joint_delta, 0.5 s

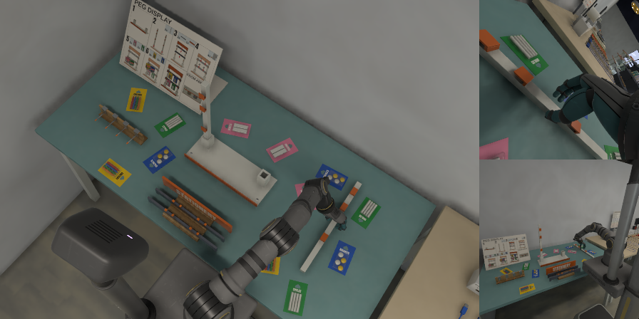R joints 14 72 17 60 116 -62 -62, 587 -148 796, 0 0 -100, 2 -100 0, 29, tips 13 18 105, 20 60 105, 5 60 106. Torso joints 586. Base. Camera -93 -154 2453, 37 23 -90, 59 -81 4

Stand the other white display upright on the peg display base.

R495536496472493509507473t500509499i500492500m500495499 B500500500
